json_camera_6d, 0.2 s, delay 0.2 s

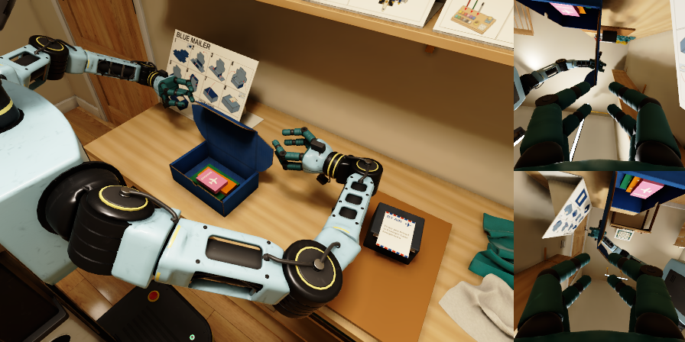R 67 -70 776, -76 -39 53, -62 69 -38, 24, tips 18 -20 131, 19 20 131, -19 20 131, -19 -20 131. L -230 -241 980, 76 47 -44, 64 -48 60, 24, tips 19 20 131, 19 -20 131, -19 -20 131, -19 20 131. Base. Camera 743, 2 -69 -72
{"right": {"position": [0.067, -0.070, 0.776], "rotation": [0.215, 0.616, 0.758, -0.617, 0.687, -0.383], "gripper": 0.024, "thumb": [0.018, -0.020, 0.131], "index": [0.019, 0.020, 0.131], "middle": [-0.019, 0.020, 0.131], "ring": [-0.019, -0.020, 0.131]}, "left": {"position": [-0.230, -0.241, 0.980], "rotation": [-0.072, 0.740, 0.669, 0.642, -0.479, 0.599], "gripper": 0.024, "thumb": [0.019, 0.020, 0.131], "index": [0.019, -0.020, 0.131], "middle": [-0.019, -0.020, 0.131], "ring": [-0.019, 0.020, 0.131]}, "base": [0.000, 0.000, 0.000]}

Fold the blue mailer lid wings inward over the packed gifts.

{"right": {"position": [0.084, -0.047, 0.800], "rotation": [-0.071, 0.738, 0.671, -0.644, 0.479, -0.596], "gripper": 0.024, "thumb": [0.018, -0.021, 0.131], "index": [0.019, 0.020, 0.131], "middle": [-0.019, 0.020, 0.131], "ring": [-0.019, -0.021, 0.131]}, "left": {"position": [-0.229, -0.241, 0.981], "rotation": [-0.071, 0.740, 0.669, 0.642, -0.479, 0.598], "gripper": 0.024, "thumb": [0.019, 0.020, 0.131], "index": [0.019, -0.020, 0.131], "middle": [-0.019, -0.020, 0.131], "ring": [-0.019, 0.020, 0.131]}, "base": [0.000, 0.000, 0.000]}
